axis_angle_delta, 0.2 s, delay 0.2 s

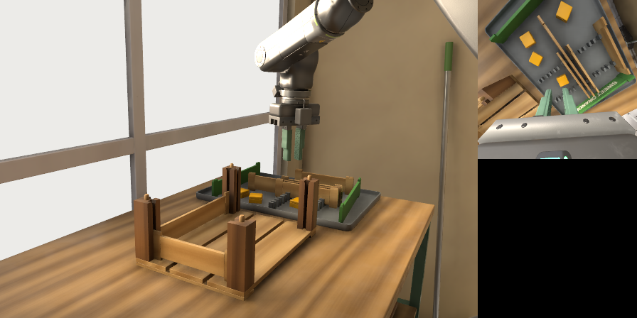R 736 6 130, 0 0 -100, 9 -100 0, 21. Base. Camera -106 479 331, 91 -36 -22, -37 -93 2

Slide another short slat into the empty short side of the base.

position: 4.0 -9.5 -0.2; rotation: -0.01 -0.01 1.00 18.6
base: 0.0 0.0 0.0
